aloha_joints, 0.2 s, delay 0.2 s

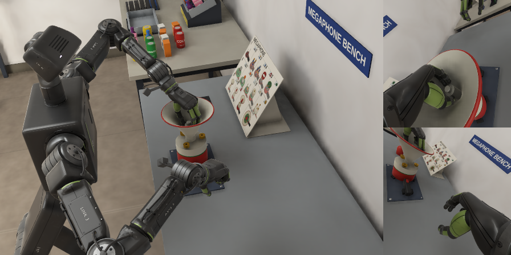R joints 43 69 -37 121 82 -55 -2, 451 -219 203, 14 15 -98, 69 69 21, 44, tips 15 17 124, 24 76 125, 7 77 125, -10 40 66, -21 39 59. L joints 114 61 -123 126 70 -33 32, 435 152 186, 9 -10 -99, -72 68 -13, 34, tips 15 -22 125, 23 -71 126, 6 -71 126, -10 -39 64, -22 -39 59. Torso joints 449. Base. Camera 287 -1204 1163, 9 80 -59, 98 -18 -8
[1.993, 1.070, -2.150, 2.200, 1.221, -0.569, 0.559, 0.35, 0.015, -0.022, 0.125, 0.023, -0.071, 0.126, 0.006, -0.071, 0.126, -0.010, -0.039, 0.064, -0.022, -0.039, 0.059, 0.744, 1.202, -0.653, 2.105, 1.429, -0.955, -0.034, 0.46, 0.015, 0.017, 0.124, 0.024, 0.076, 0.125, 0.007, 0.077, 0.125, -0.010, 0.040, 0.066, -0.021, 0.039, 0.059, 0.449, 0.000, 0.000, 0.000]

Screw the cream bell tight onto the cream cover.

[1.878, 0.936, -2.011, 2.352, 0.752, -1.120, 1.496, 0.35, 0.016, -0.022, 0.124, 0.023, -0.071, 0.126, 0.006, -0.071, 0.126, -0.010, -0.040, 0.066, -0.021, -0.039, 0.059, 0.742, 1.202, -0.653, 2.104, 1.428, -0.954, -0.035, 0.46, 0.015, 0.017, 0.124, 0.024, 0.076, 0.125, 0.007, 0.077, 0.125, -0.010, 0.040, 0.065, -0.021, 0.039, 0.059, 0.450, 0.000, 0.000, 0.000]
